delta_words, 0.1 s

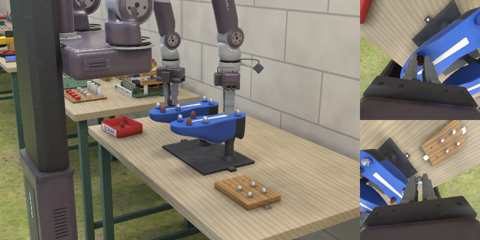R 148 408 1414, 0 100 0, 7 0 -100, 16. L -36 451 1685, 0 100 0, 92 0 -40, 18. Base. Camera 641, 0 30 95, 100 1 0

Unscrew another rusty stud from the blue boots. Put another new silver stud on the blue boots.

R right 0 close 4 L left 1 cw 8 close 18 B500500500
